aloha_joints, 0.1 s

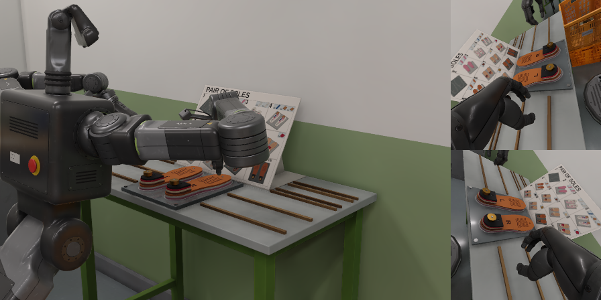R joints 120 76 -105 132 92 -55 11, 386 -214 126, 0 0 -100, 70 72 0, 34, tips 14 22 124, 24 71 125, 7 71 125, -10 40 66, -22 39 60. L joints 123 74 -109 128 104 -53 -7, 386 205 125, 0 0 -100, -52 85 0, 33, tips 15 -23 125, 24 -71 125, 6 -71 125, -10 -40 66, -21 -38 59. Torso joints 218. Base. Camera -690 -1274 582, 70 67 -26, 69 -72 -1
[2.140, 1.284, -1.908, 2.229, 1.807, -0.928, -0.128, 0.35, 0.015, -0.023, 0.125, 0.024, -0.071, 0.125, 0.006, -0.071, 0.125, -0.010, -0.040, 0.066, -0.021, -0.038, 0.059, 2.087, 1.330, -1.830, 2.298, 1.614, -0.966, 0.193, 0.35, 0.014, 0.022, 0.124, 0.024, 0.071, 0.125, 0.007, 0.071, 0.125, -0.010, 0.040, 0.066, -0.022, 0.039, 0.060, 0.218, 0.000, 0.000, 0.000]

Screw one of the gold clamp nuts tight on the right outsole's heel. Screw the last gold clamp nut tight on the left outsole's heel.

[2.135, 1.310, -1.899, 2.202, 1.834, -0.954, -0.187, 0.35, 0.015, -0.023, 0.125, 0.024, -0.072, 0.125, 0.006, -0.072, 0.126, -0.010, -0.040, 0.066, -0.021, -0.039, 0.058, 2.083, 1.357, -1.822, 2.272, 1.645, -0.981, 0.127, 0.35, 0.014, 0.022, 0.124, 0.024, 0.072, 0.125, 0.007, 0.071, 0.125, -0.010, 0.040, 0.065, -0.021, 0.039, 0.059, 0.218, 0.000, 0.000, 0.000]
